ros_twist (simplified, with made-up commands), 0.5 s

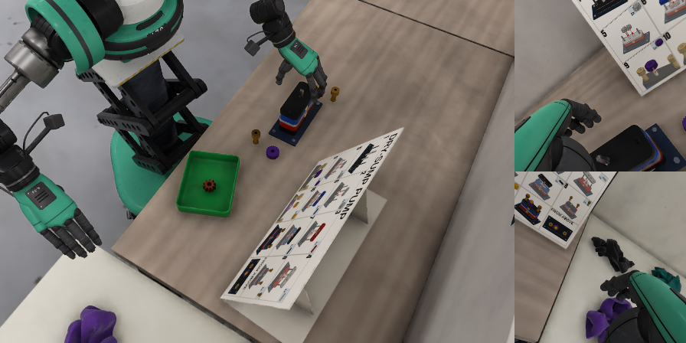R 462 -479 208, 0 0 -100, 100 0 0, 96, tips 15 -12 123, 21 106 124, 4 106 125, -13 107 122, -28 104 102. L 522 136 135, 0 1 -100, -98 -21 0, 92, tips 15 7 124, 21 -100 125, 4 -100 125, -12 -98 122, -28 -96 107. Base. Camera 953 -508 997, -34 39 -86, 74 67 1

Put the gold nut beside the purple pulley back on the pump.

right_twist: {linear: {x: 0.000, y: 0.000, z: 0.000}, angular: {x: 0.00, y: 0.00, z: 0.00}}
right_gripper: {position: 0.096}
right_thumb: {thumb_x: 0.000, thumb_y: 0.000, thumb_z: 0.000}
right_index: {index_x: 0.000, index_y: 0.000, index_z: 0.000}
right_middle: {middle_x: 0.000, middle_y: 0.000, middle_z: 0.000}
right_ring: {ring_x: 0.000, ring_y: 0.000, ring_z: 0.000}
right_little: {little_x: 0.000, little_y: 0.000, little_z: 0.000}
left_twist: {linear: {x: -0.049, y: -0.200, z: -0.060}, angular: {x: 0.02, y: -0.07, z: 0.00}}
left_gripper: {position: 0.052}
left_thumb: {thumb_x: 0.000, thumb_y: -0.029, thumb_z: 0.000}
left_index: {index_x: 0.000, index_y: 0.023, index_z: 0.001}
left_middle: {middle_x: 0.000, middle_y: 0.030, middle_z: 0.000}
left_ring: {ring_x: 0.000, ring_y: 0.023, ring_z: 0.000}
left_little: {little_x: 0.001, little_y: 0.019, little_z: 0.004}
cmd_vel: {linear: {x: 0.000, y: 0.000}, angular: {z: 0.000}}
